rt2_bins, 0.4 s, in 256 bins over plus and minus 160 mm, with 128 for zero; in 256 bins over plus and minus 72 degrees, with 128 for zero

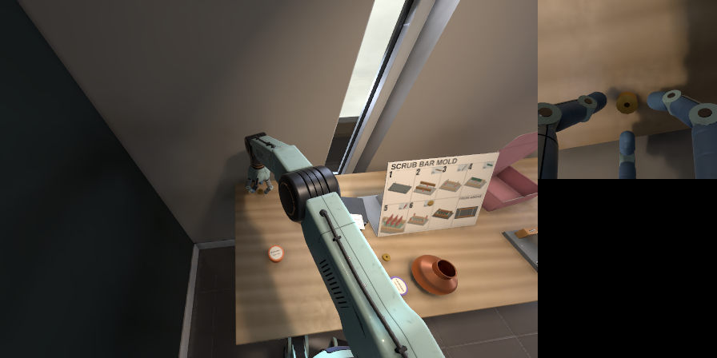R 584 337 36, 0 -1 -100, 47 88 -1, 49, tips 0 -33 147, 28 16 147, -28 16 147. Base. Head 8 50. Camera 49 221 746, 64 9 -77, 14 -99 0

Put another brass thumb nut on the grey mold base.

0 127 128 121 128 128 128 167 128 128 128 128 128 128 128 128 128 128 128 128 128 128
